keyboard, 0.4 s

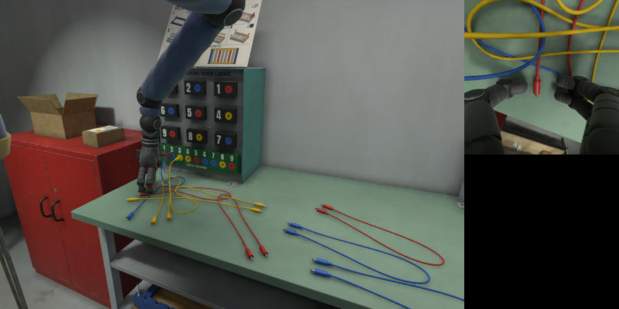R -325 458 969, -10 99 -1, 8 0 -100, 47, tips 0 -35 160, 15 34 161, -15 34 161. Base. Camera 464, 0 31 95, 100 -1 0

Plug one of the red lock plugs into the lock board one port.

> d6 w3 x23 thumb 0 6 0 index 0 -5 0 middle 0 -5 0
